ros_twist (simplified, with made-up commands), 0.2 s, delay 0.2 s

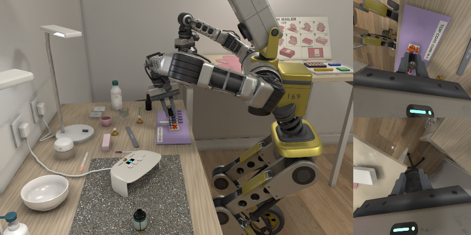R 386 -376 918, 0 0 -100, 50 87 0, 35. L 382 92 833, -25 -5 -97, 94 22 -25, 18. Base. Camera 199 1172 1314, 13 -90 -42, -99 -15 0

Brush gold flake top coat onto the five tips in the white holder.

right_twist: {linear: {x: 0.000, y: 0.000, z: 0.000}, angular: {x: 0.00, y: 0.00, z: 0.00}}
right_gripper: {position: 0.035}
left_twist: {linear: {x: 0.016, y: 0.006, z: 0.010}, angular: {x: 0.00, y: 0.00, z: 0.00}}
left_gripper: {position: 0.000}
cmd_vel: {linear: {x: 0.000, y: 0.000}, angular: {z: 0.00}}
